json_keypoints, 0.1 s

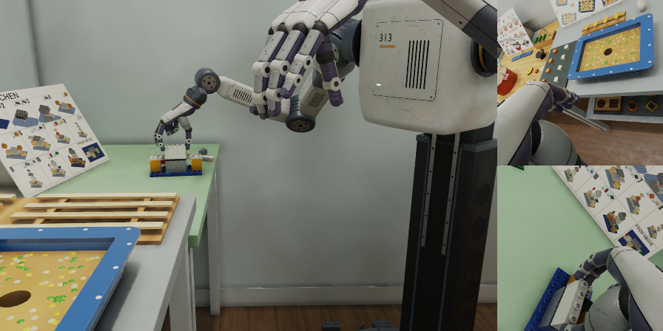R 362 -625 851, 0 -2 -100, 88 -48 1, 57, tips 14 10 124, 24 82 125, 6 83 125, -10 43 56, -22 42 51. L 591 200 1085, 0 0 -100, -100 0 0, 96, tips 15 12 123, 21 -106 124, 4 -106 125, -13 -107 122, -28 -104 102. Base. Camera 941 592 1150, -55 -79 -26, -82 58 -1
{"right": {"points": [362.9, -622.9, 970.6, 328.6, -606.4, 850.4, 396.3, -643.8, 850.8], "thumb": [14.5, 10.2, 124.2], "index": [23.5, 82.2, 125.1], "middle": [6.0, 82.8, 124.9], "ring": [-9.8, 43.0, 56.0], "little": [-21.8, 41.7, 50.7]}, "left": {"points": [591.3, 200.3, 1205.5, 533.2, 200.0, 1085.5, 649.2, 200.0, 1085.5], "thumb": [15.0, 12.0, 123.1], "index": [21.1, -105.6, 124.2], "middle": [4.0, -106.2, 125.3], "ring": [-12.6, -106.9, 121.5], "little": [-28.1, -104.4, 102.2]}, "base": [0.0, 0.0, 0.000]}

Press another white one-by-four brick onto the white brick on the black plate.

{"right": {"points": [363.6, -623.5, 959.1, 335.1, -609.8, 839.2, 389.7, -640.1, 839.0], "thumb": [17.8, 40.5, 118.5], "index": [21.9, 67.3, 123.2], "middle": [6.0, 68.8, 122.1], "ring": [-10.0, 42.8, 55.9], "little": [-21.1, 40.9, 51.2]}, "left": {"points": [592.4, 199.1, 1205.2, 534.2, 199.0, 1085.2, 650.2, 198.9, 1085.1]}}
